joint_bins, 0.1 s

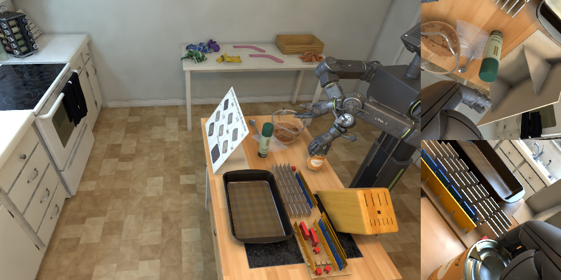R joints 102 -1 -118 102 57 -70 107, 465 97 1019, 1 -5 -100, 99 13 0, 69, tips 14 2 105, 17 86 105, 3 80 106, -10 79 102, -23 79 90. L joints 103 47 -89 95 94 -40 -132, 656 115 1301, 93 -36 -1, 21 53 82, 81, tips 13 11 103, 20 -89 104, 5 -90 105, -9 -34 55, -18 -33 51. Torso joints 826. Base. Camera 1193 942 1894, -15 -75 -64, -98 18 3

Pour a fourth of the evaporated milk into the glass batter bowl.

127 128 128 128 127 128 129 170 128 128 128 128 128 128 128 128 128 128 128 128 128 128 128 128 128 128 128 128 128 128 255 128 128 128 128 128 128 128 128 128 128 128 128 128 128 128 128 128 128 128
